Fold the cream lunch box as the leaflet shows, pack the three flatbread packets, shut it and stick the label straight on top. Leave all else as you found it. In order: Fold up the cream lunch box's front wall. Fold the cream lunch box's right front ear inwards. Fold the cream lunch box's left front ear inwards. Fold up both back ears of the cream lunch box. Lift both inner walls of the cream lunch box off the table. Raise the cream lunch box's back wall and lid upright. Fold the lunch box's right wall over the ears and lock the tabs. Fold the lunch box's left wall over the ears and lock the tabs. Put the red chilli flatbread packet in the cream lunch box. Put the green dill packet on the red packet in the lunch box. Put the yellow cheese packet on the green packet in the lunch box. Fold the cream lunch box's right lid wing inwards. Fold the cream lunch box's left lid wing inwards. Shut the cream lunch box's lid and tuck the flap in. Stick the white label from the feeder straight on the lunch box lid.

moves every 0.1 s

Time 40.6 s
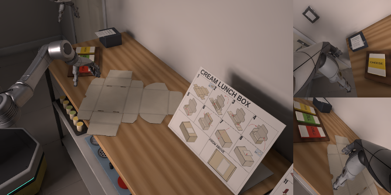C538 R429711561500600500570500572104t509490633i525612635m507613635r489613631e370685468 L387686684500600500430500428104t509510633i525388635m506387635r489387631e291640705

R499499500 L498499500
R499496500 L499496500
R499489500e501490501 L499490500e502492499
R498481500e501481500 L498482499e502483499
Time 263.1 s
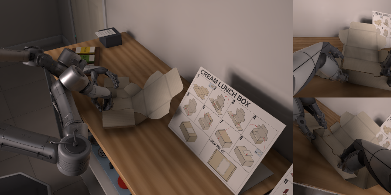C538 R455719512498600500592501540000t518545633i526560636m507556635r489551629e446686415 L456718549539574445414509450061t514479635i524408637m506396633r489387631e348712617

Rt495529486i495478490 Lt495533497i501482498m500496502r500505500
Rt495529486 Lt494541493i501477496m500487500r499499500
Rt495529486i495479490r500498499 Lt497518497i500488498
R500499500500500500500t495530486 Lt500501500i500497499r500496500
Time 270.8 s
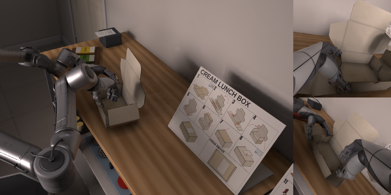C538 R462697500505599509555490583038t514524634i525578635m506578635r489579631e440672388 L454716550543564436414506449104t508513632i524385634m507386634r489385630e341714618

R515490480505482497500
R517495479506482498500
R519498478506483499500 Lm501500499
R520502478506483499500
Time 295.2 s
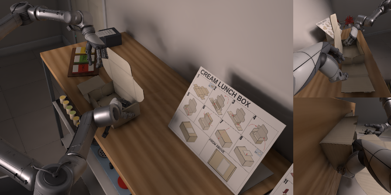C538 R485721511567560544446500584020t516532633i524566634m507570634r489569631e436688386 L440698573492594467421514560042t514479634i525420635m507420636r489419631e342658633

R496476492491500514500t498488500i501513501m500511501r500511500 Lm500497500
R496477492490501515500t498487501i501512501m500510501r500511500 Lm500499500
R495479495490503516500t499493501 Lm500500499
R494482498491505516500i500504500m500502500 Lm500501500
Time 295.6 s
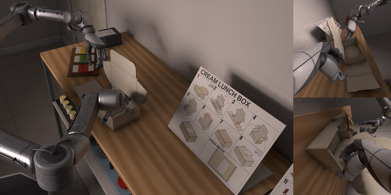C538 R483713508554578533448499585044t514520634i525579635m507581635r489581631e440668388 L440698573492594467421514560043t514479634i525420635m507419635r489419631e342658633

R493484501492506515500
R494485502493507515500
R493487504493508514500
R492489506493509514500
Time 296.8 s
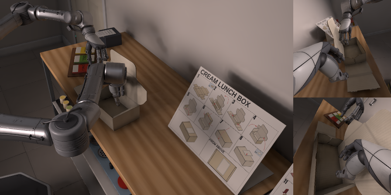C538 R470710520504600501490499599045t514521634i525581635m507581635r489582631e448658410 L440698573492594467421514560043t514479634i525420635m507420636r489419631e342658633

R493503511499508507500e503501514
hold
R499499499500500500500
hold
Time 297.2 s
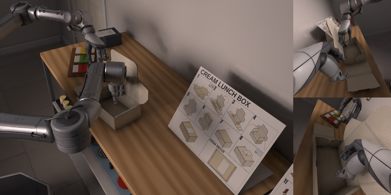C538 R469711522500600500495500600045t514521634i525581635m507581635r489582631e448658413 L440698573492594467421514560042t514479634i525420635m507420636r489419631e342658633

hold
R499499499 Le504510499
Le505523500
Le505530498
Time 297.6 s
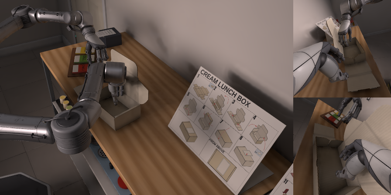C538 R469710522500600500495500600045t514521634i525581635m507581635r489582631e448658413 L440697573492594467421514560042t514479634i525420635m507420636r489419631e342662633

Le505529498
Le507532496
hold
hold
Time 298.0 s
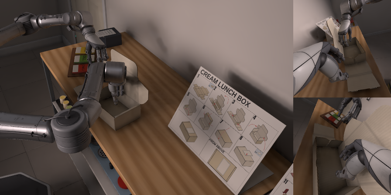C538 R469711522500600500495500600045t514521634i525581635m507581635r489582631e448657413 L440698573492594467421514560042t514479634i525420635m507420636r489419631e343672632

hold
hold
R497519495500494500500 L488507495504503495500t500501500i500498500m500499500r500499500
R495539492500489500500 L477516492509505491500
R494543492501490500500 L473521491510506490500
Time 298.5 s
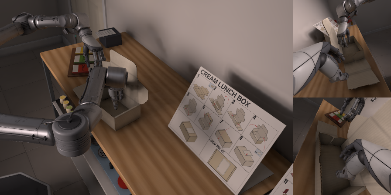C538 R468719521500600500487500599045t514521634i525581635m507581635r489582631e448663412 L435701572497596474424515563044t514479634i525419635m507419636r489419631e339673633

R496534494501494500500 L474523491510507490500
R498527496500497500500 L478529494508507490500
R499522499 L483534498506507491500
R499512500 L490534500504505494500
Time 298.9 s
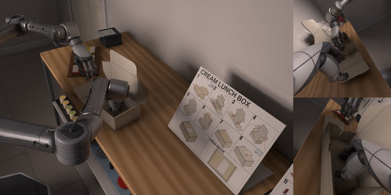C538 R467729519500600500481500598045t514520634i525581635m507581635r489582631e448670412 L427713570509598485433517572045t514479634i525419635m507419636r489418631e329677635

L496531500502503497500
L501528500
Ri500501501m500500501 L501523499
Rt500502500 L501513499
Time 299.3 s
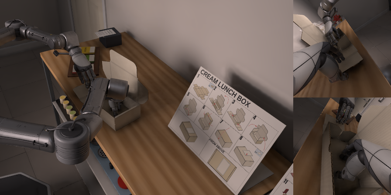C538 R467729520500600500481500598045t513519634i525580635m507581635r489582631e448670413 L426725570511598487436517574045t514479634i525419635m507419636r489418631e327683634

hold
Rt500503501m500501501
Rt501504501i500502501 L500499499
hold
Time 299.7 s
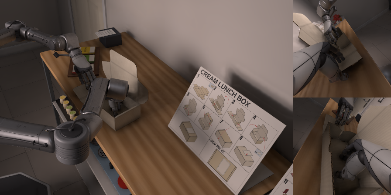C538 R467729520500600500481500598045t513519635i525580636m507581635r489582631e448670412 L426726570511598487435517574045t514479634i525419635m507419636r489418631e327684634

hold
Rt501504500 L503499494500499500500
Ri500503500m500501500 L505497490500499499500
L505491490498499497500
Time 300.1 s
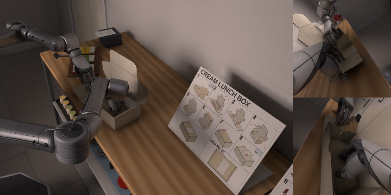C538 R467729520500600500481500598045t513520635i525580636m507581635r489582631e448670413 L427725568512598487435518574045t514480634i525419635m507419636r489418631e328684634

Rt501504499 L505486492495499495500
L504483493492500494500
Rt501504499 L505481492490500492500
L508481490489500490500
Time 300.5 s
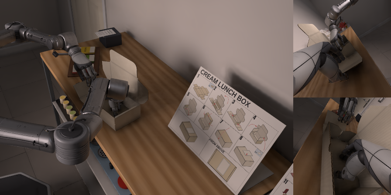C538 R467729520500600500481500598045t513519634i525581635m507581635r489582631e448670412 L430718564523594475437533570046t513480634i525419635m507419636r489418631e326685634

Rt501505500i500503501m499501501 L511483487488500490500i500502500m500501500r500501500
L516491486491500492500t500495500i500503500m500502500r500505500
L519500487495500496500t501489499i500506499m500504499r500506500
Rt501506500 L516506492502500502500t502479496i499510498m500506498
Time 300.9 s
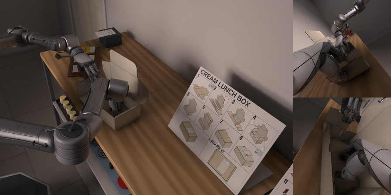C538 R467729520500600500481500598045t513519634i525580635m506581635r489582631e448670412 L436715559530589466441546566038t514476634i525423635m507422635r489423631e329691632

L511510498508500507500t502479495i499510498m500506498
Rm500501501 L506511504513500510500t501478493i499510497m500505498
Rt501506500 L503511505514500512500t500489497i500504499
L501510505514500512500t499495500i500503500m500505500r500501500
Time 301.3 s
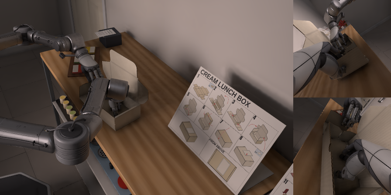C538 R467729519500600500481500598045t514520634i525581636m506581635r489582631e448670412 L438720561516597482436524573010t518456629i524433632m507428633r489424631e338688631

L500508504513500512500t498505503i501499502m500502501r500505500
Ri501504500m501501500 L499507503513500511500t498504502i500500501m500503501r500507500
Rt501506499 L499506502512499510500t499499500i500502500m500503500r500508500
L500504501508499507500t500494499i500504499m500504500
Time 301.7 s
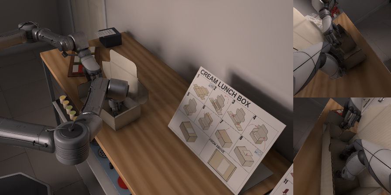C538 R467729519500600500481500598045t514520634i525581635m507582635r489582631e448670412 L437723563501600498433502574012t517461632i524434634m507432634r489432631e346683629

Rt501506500i500503501 L500501501504500503500t500492498i500504499m500503500r500503500
Rt501506500 Lt500492498i500504500m500503500r500502500
Rm500500501 Lt500492498i500504500m500503500r500502500
Lt500491497i500504499m500503499r500502500
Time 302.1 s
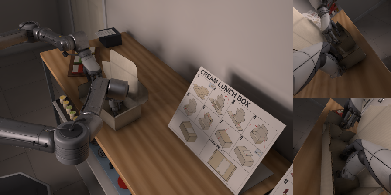C538 R467729519500600500481500598045t514521634i525581636m507582635r489582631e448670412 L437723563500600500433500575002t518456631i524439633m507436634r489435631e348682629

Lt500490496i499505498m500504499r500502500
Lt500489496i499506498m500504499r500503500
Lt500489496
Lt500488496i499507498m500503500r500502500
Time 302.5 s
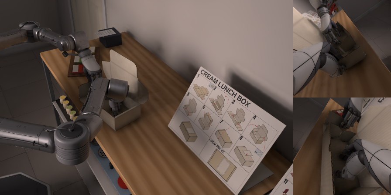C538 R467729519500600500481500598045t514521634i525581636m507581635r489582631e448670412 L437723563500600500433500575000t518454631i524440633m507439633r489438631e348682629

Lt500486495i499509497m499504499r500502500
Rm500499500 Lt501485494i499510497r500502500
Lt501483493i499511496m500505498r500503500
R499510499 Lt501482492i499512496m500506498r500504498
R499502499i499503500e500499500 Lt501480491i499512495r500505498
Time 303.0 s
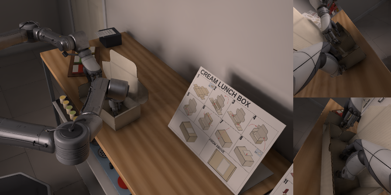C538 R467729519500600500481500598045t514521634i525581636m507581635r489582631e448670412 L437723563500600500433500575000t518454631i524440634m507440634r489440632e348682629

R499494499e501494502 L501500500t501479490i498513494m499507497
R500493501500504500500 L507499505500504500500t502478490i498513494r500503499
R500494502500508499500t500498500i500499500 L513497510500508500500t502477490
R500497502500511500500t499495500i501498500 L518498513500511500500t502477490i498513495
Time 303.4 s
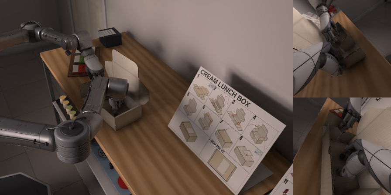C538 R468728520500600500487500599040t515526634i524584636m507581635r489582631e448667412 L440723565500600500438500578000t518455632i525441634m506440634r489440631e350682628

R501499502500512500500i501497500 L522499513501512500500t502477489
R502499503501513500500 L524499513501513500500t502477489
R502500503501513500500 L524499512500513500500t502477489i498514494
R501500502500512500500t500499500 L522499510500511500500t502477489
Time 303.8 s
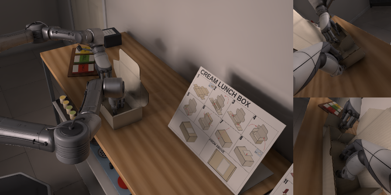C538 R469727521499600500505500600043t514521634i525581636m507581635r489582631e448667411 L450723571499600499454500589000t518454632i525440634m506440634r489441631e359681624

R501500502500510499500 L520499508501510499500t502477489
R501499502500508499500 L516500505501508499500t502477489
R500499501500506500500 L511501503501506500500t502477489
L505501501t502477489
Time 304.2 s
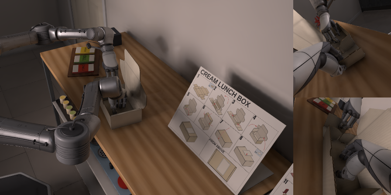C538 R469727522499600500518500598044t514521634i525581636m507581635r489582631e448668411 L457723574500600499465500594000t518454632i525440634m506440634r489441631e367681619

Lt502477489
Lt502477489
L499499500t502477489i497515493r500502500
Lt502477489
R500500499 Lt501477489
R503504496500498499500 Lt502477489r500503499
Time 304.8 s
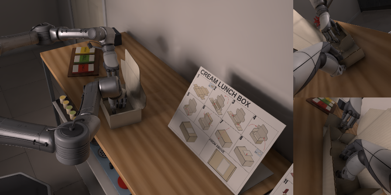C538 R470727522499600500518500598044t514521634i525581636m507581635r489582631e448668411 L458723574500600500466500594000t518454632i525441634m506440634r489441632e368681619

R505508494500497499500 L499499499t501477489e503496499
R503510495501497500500 L501497495501499500500t501477488
R501510498 L504493490503498500500t501477488
R500511498m500501500 L505487487507498502500t501476488
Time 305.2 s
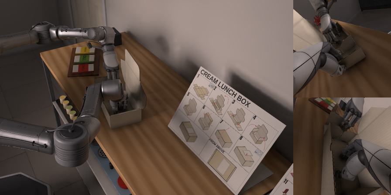C538 R471729521500600501514499599044t514521634i525581636m507580635r489582631e448669410 L458722573500600502464498593000t518454632i525441634m506440634r489441632e369679619

L506481486510499504500t501477489i497514494
L506479485510500504500t501477489
Rt500500501i499501500 L506479484508500503500t501477489
R500511498499500500500 L507479483t501477489
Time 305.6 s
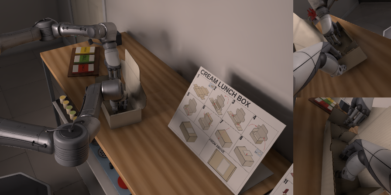C538 R471729521500600501515499599044t514520634i525581635m507581635r489582631e448669411 L460714568495599515464484592000t518454632i523441634m506440634r489440632e376672614

Rt500500501e500501501 L507480482502500501500t501477489
Rm500501500 L507483482t501477489
L508485480t501478490
L508488479t501478490m500507497
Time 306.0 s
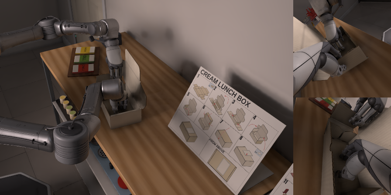C538 R471729521500600500514500599044t514521634i525581635m507581635r489582631e448668411 L463707560494598517465482592000t518454632i523441634m506440634r489440632e382668609

Rm500501501 L508489479t501478490
L505494487t501478489
L502497494t500478489
Lt500478489
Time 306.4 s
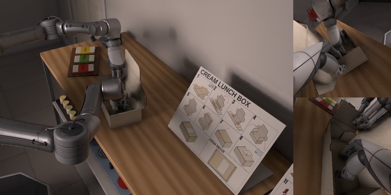C538 R471729521500600500514500599044t514521634i525581635m507581635r489582631e448668411 L465704555493598517465482592000t518454632i523440634m506440634r489440632e385667606

Lt500478489
Rm499502501 L499499501t500478489
L496502509497499499500t500478489
L493506518495499498500t500478489m500508496
